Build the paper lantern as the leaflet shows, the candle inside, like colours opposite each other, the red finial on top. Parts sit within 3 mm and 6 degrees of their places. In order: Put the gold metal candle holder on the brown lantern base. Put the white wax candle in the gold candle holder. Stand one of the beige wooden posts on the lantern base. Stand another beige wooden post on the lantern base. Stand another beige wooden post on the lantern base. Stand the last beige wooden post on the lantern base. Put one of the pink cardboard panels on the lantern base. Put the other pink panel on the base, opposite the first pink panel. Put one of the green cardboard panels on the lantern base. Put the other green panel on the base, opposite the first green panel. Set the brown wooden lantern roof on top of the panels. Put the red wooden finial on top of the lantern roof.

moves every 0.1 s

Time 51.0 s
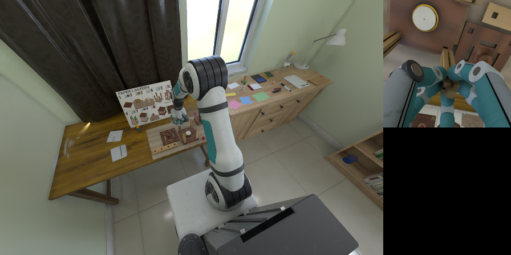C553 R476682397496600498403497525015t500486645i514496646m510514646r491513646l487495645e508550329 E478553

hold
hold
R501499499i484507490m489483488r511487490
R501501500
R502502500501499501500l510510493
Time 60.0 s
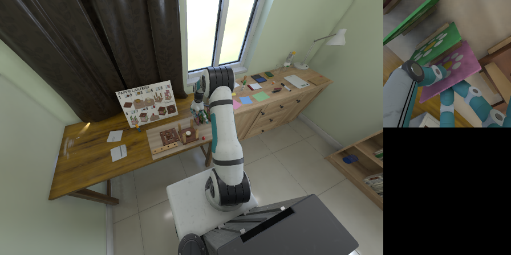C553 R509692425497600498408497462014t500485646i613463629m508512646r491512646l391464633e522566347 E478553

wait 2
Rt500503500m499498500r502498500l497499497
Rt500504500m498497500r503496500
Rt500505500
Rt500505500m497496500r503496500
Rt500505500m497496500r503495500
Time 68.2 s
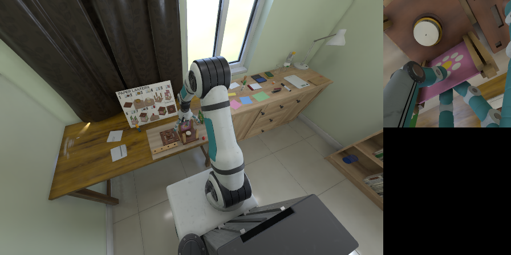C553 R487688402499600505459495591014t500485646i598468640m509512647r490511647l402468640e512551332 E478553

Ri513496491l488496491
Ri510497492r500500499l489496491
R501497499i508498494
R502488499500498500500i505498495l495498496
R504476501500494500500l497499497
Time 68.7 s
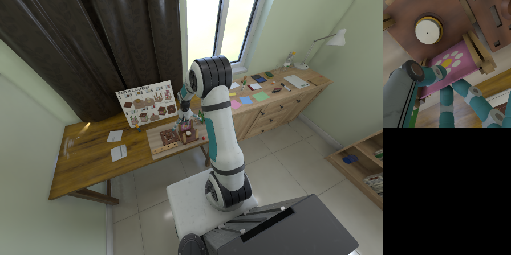C553 R487684402499600505457495590014t500485646i611464630m509512646r491512646l389464630e512550331 E478553

R513468508500485500500i501499499
R524466516500476501500
R534477523500471501500
R541490528500468500500
R543498530500467500500l500500501
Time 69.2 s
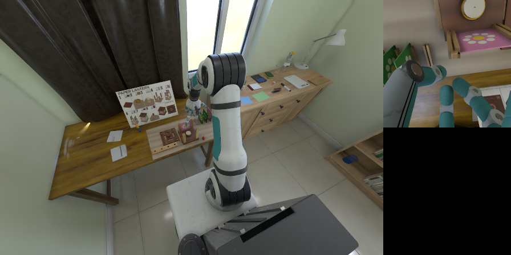C553 R503673413496600504420494559014t500485646i613463629m509512646r491512646l388463629e520548330 E478553

R544499530500467501500
R544499530500467501500l500500501
R544499530501467500500
R544500529501467500500
R542504528500467500500l499500499
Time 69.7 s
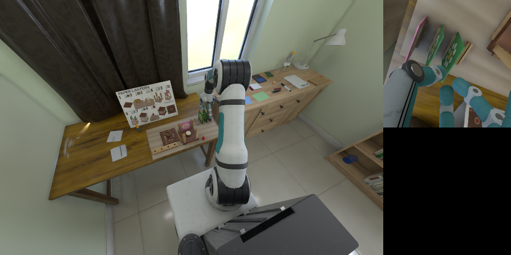C553 R527673430493600500400493501014t500485646i612463629m509512646r491512646l389464631e530557341 E478553

R536516525500468500500
R529528520501472500500
R517533511501480500500l498499498
R507532504501488500500
R501525500501494499500
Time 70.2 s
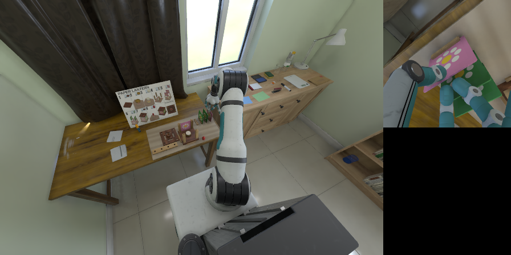C553 R537689437493600497407492463014t500485646i612463629m509512646r491512646l387463629e536571352 E478553

R499517498l499500499
R498508498
hold
R500499499
hold
Rl498499498
hold
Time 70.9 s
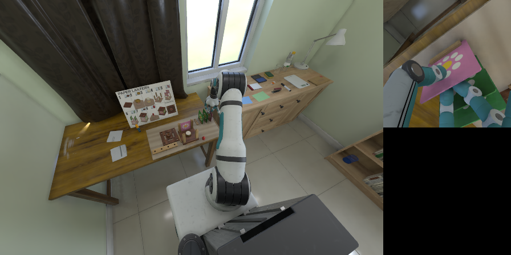C553 R537692437494600497408493462014t500485646i612463629m509512646r491512646l388464631e536574353 E478553

hold
R499499499l500500499
hold
hold
Rl497499497
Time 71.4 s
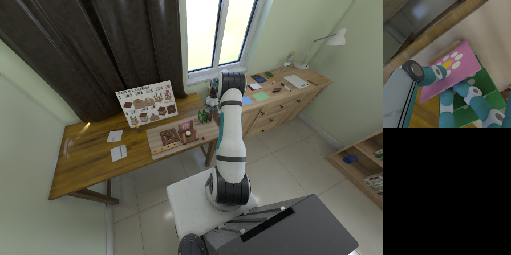C553 R536692437494600497408493462014t500485646i612463629m509512646r491512646l391465633e535574353 E478553

Rl496499496
Rt500503500m498498500r502498500l496499496
Rt500505500m497497500r503497500l497499497
Rm497497500r503497500
Rt500505500m497496500r503496500
Rt500505500m497496500r503496500
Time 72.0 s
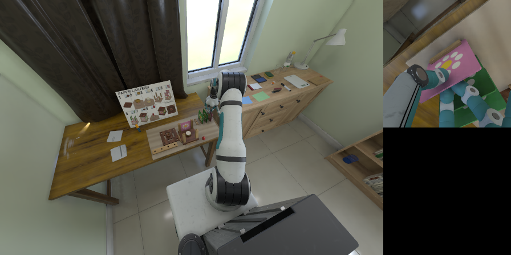C553 R536692437494600497408493462006t500490646i612463629m507509647r493509647l390464632e535574353 E478553

Rt500505500m496496500r504496500
Rt500501500m495494502r505494502
Rt500503498m497497498r503497498l498499498
Rt500506496i496502503m495495494r505495494l500500499
Rt500510494i494502505m493493491r507493491l503501503
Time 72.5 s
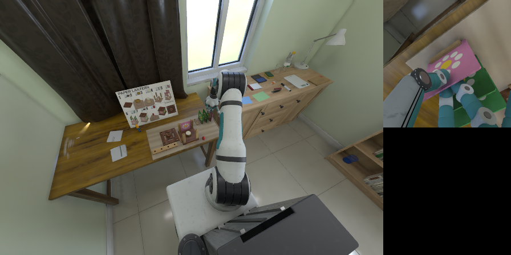C553 R536692437494600497408493462002t500492647i612463629m506506650r493506650l390464632e535574353 E478553

R500494499i494502505l506502505
R500486499i494502505m493491494r507491494l506502505
R500475499500503500500i494502505l506502504
R499463497499507500500i494502504l505502503
R497453494498512500500i494502504m493491493r507491493l503501502
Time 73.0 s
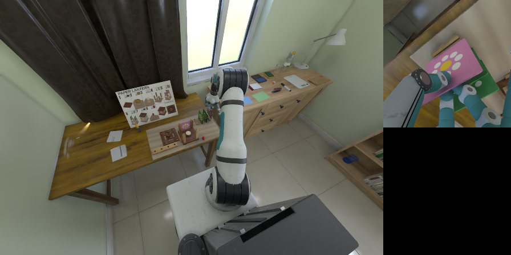C553 R536682437494600497406493467001t500494646i602467638m506507648r494507648l399467639e535568350 E478553

R493447488497516500500i494502504l506502504
R488448481497521500500i493502504l507502504
R484453474496525500500i493502504m493492494l505502503
R480463466496528500500i493502504l503501501
R476472461496530501500i494502503l503501501
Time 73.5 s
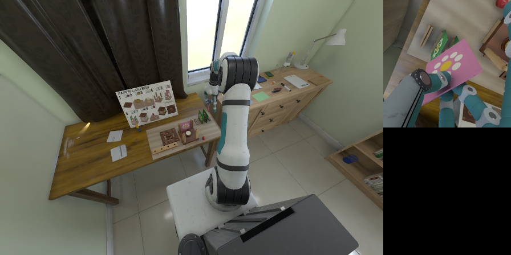C553 R529657425492600495401493508001t500494646i593469643m506507648r494507648l406470643e532552336 E478553

R473481457495531502500
R472489455495531502500m493491494l504501502
R472495454496530503500
R472499453496530503500
R472500453496530503500
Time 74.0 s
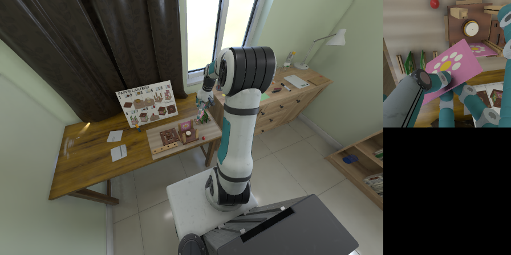C553 R514652401485599495422491562001t500494646i589471645m506507648r494507648l410471645e529539317 E478553

R472501454497530504500
R474503457498528504500
R477505462498525504500
R484508472498519503500
R493512485499510502500
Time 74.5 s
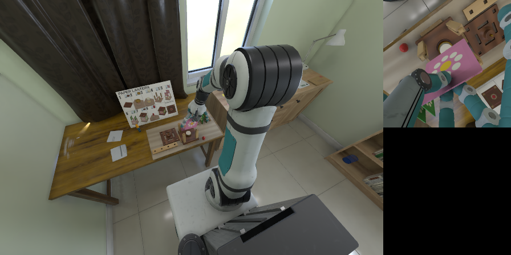C553 R501654381478598500461491591001t500494646i589471645m506507648r494507648l411471645e527532300 E478553

R499511495499504501500t500508496r508492494
hold
R501501500
hold
hold
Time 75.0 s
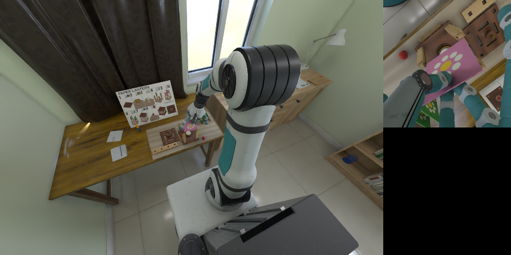C553 R500657380477597500464491593001t500495646i589471645m506508648r494508648l411471645e527533301 E478553

hold
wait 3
R501503501500501501500
R501506502500502502500
R501507501
R501506500m493492494
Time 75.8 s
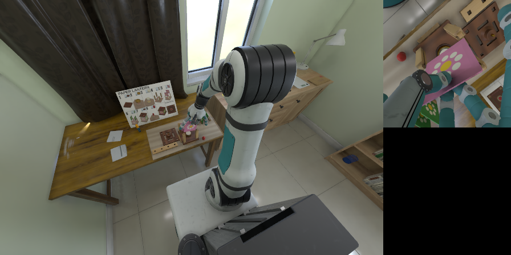C553 R500660380476597500466491593001t500495646i589471645m506508648r494508648l411471645e527533303 E478553

R501506499
R502506499
R502504500
R503501500
R503500499501500498500
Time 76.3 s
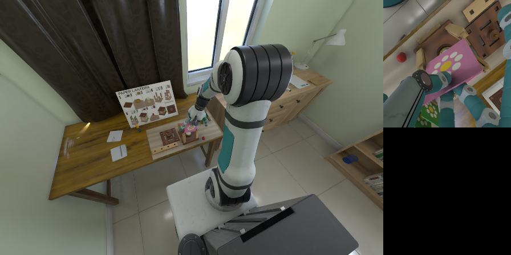C553 R501663380476597501466491593001t500495646i589471645m506508648r494508648l411471645e527534305 E478553

R502500498502500496500
R500501497503500494500
R499501496503500492500
R496502495504500490500
R493503495504500490500
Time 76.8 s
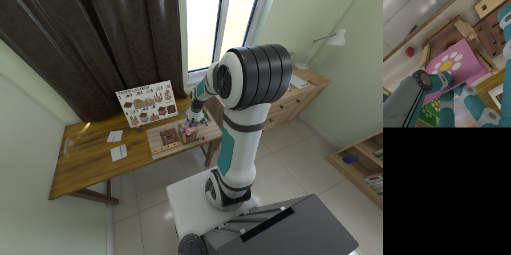C553 R500664379490599506464490593001t500495646i589471645m506508648r494508648l411471645e525533302 E478553

R493502496503500493500
R495501498502500497500
R497500499
R498500498
R499500499
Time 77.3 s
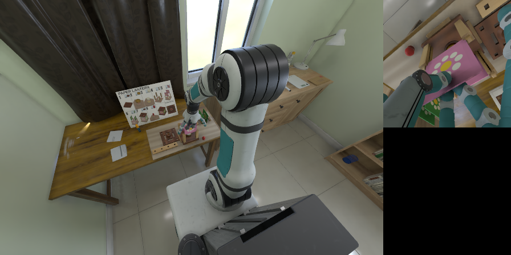C553 R497665378495599509464490593001t500495646i589471645m506508648r494508648l411471645e523533302 E478553

R500500501
R500500502
hold
R501500500
hold
hold
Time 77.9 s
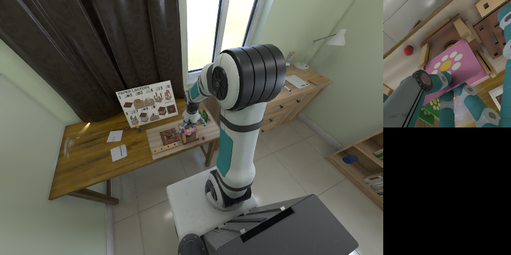C553 R497665379495599509464490593001t500495646i589471645m506508648r494508648l411471645e523533303 E478553

hold
R501507499
R501516498501500500500
R501521498
R501523498
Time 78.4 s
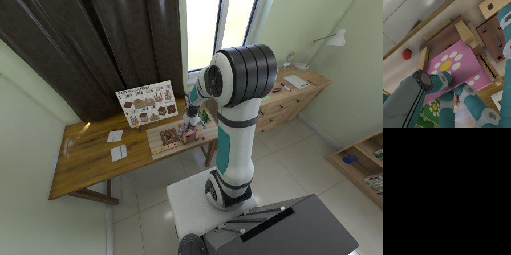C553 R497672379495599509464489593001t500495646i589471645m506508648r494508648l411471645e522535306 E478553

R501525499
R501526499
R501525499
R501522499
R501516499
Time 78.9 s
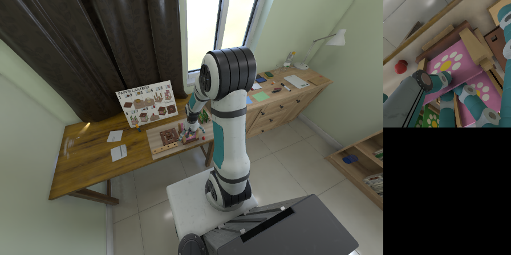C553 R497686379495599509464489593001t500495646i589471645m506508648r494508648l411471645e518539317 E478553

R501510499
R502504499t500508495m492492494r509492494
hold
R501500500
hold
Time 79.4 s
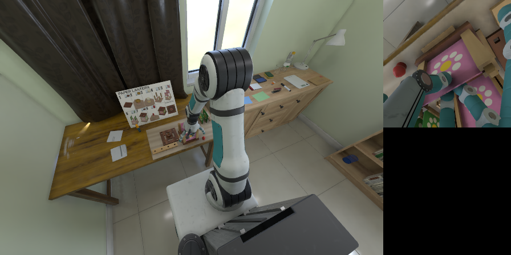C553 R497688379495599510464489593001t500495645i589471645m506508648r494508648l411471645e518541319 E478553

Rt500505497m494494496r506494496
Rt500502499m498498499r502498499
Rt500499500m501500500r500501500
hold
Rm500500499r500501499
Rt500499500m500501499r499501499
Rt500497500m501502500r498502500
Rt500492500i508498496m503504499r497504499l492497496
R501499499t500491500i515495491m502503499r498503499l487496492
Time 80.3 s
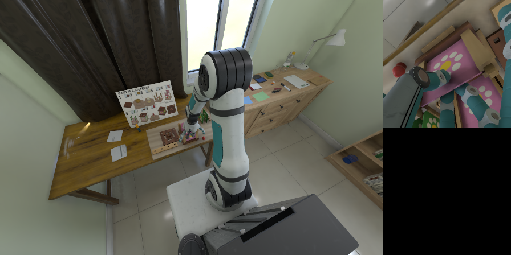C553 R497688379495599510464489593009t500491646i590471645m508511648r492512648l410471645e518541319 E478553

Rt500494501i516495491m501502499r499501499l484495490
Ri515495490m500500499l485495489
Ri510497492
R501497500i506498495r501499499l492498494
R501488500500502500500i504499496l495499496
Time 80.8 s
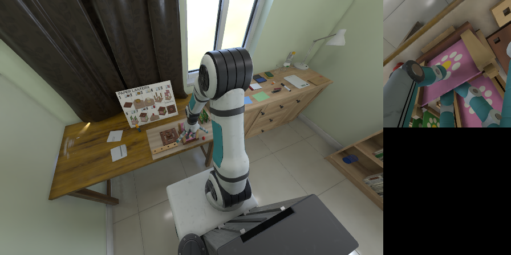C553 R497688379495599510464489593015t500485647i609465633m509512647r491513647l390464632e518541319 E478553

R502476501500505500500
R504464508500513500500
R508460518500522500500i504499496
R513470531499529499500i504499496
R518485541499533499500
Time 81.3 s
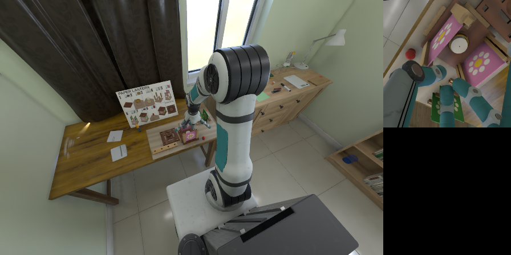C553 R500671387498599511494489599014t500485647i610465632m509512647r491512646l387464629e521537312 E478553

R520495546499535500500
R520498548499535500500
R520499547499534500500
R519500546500534500500
R519502546500535500500
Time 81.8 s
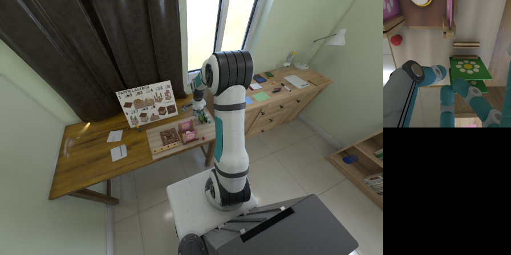C553 R511670412504600507556492583014t500485647i610465632m509512647r491512646l387464629e522546328 E478553

R519508544500534500500
R516522535500531500500
R511535525500527500500
R506538514500519500500
R503534505501512500500
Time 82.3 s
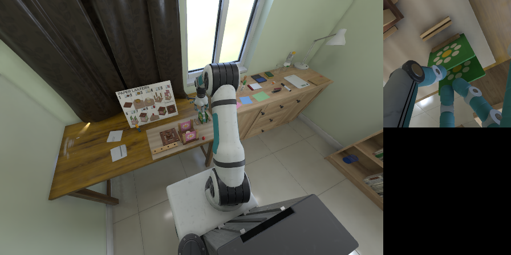C553 R518684429506600502590493543014t500485647i610465632m509512647r491512646l387464629e523562345 E478553

R501525500
R501516499
R501508499
hold
hold
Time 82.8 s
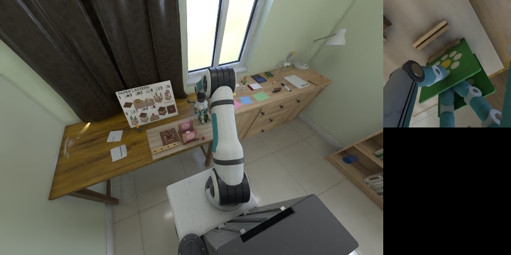C553 R518692429507600503592493538014t500485647i610465632m509512647r491512646l387464629e523566348 E478553

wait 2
Rt500502500i503499497m499499500r501499500
Rt500505500m497496500r503496500
Rt500505500
Rt500505500m497496500r503496500
Rt500505500m496495500r503496500
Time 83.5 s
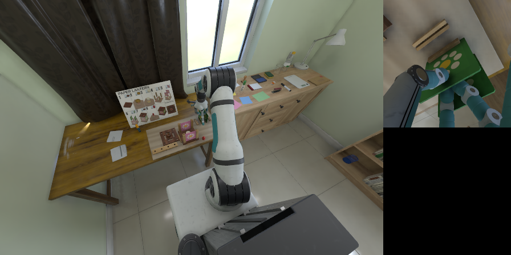C553 R518692429507600503592493539006t500490647i610465632m507509647r493509647l387464629e523566348 E478553

Rt500505500m496495501r504495501
R500498499t500505499m495494501r505494501
R500492499t500503498m496496497r504497498
R500484499t500507495i501499499m495494493r505495493l503500502
R500472498t500510493i497501503m493493491r506493491l506502506
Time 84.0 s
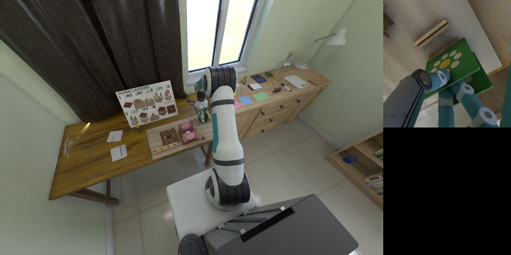C553 R518689429507600503592493539001t500492647i610465632m506506649r494506649l388464630e523564347 E478553

R499462497501500501500t500509494i494502505r506494493
R496453492502500501500i493502506m494493494l506502505
R491448487503501501500t500507496i494502505l506502505
R484449478503501501500i495501503l506502505
R478456470504500501500i497501502l506502504
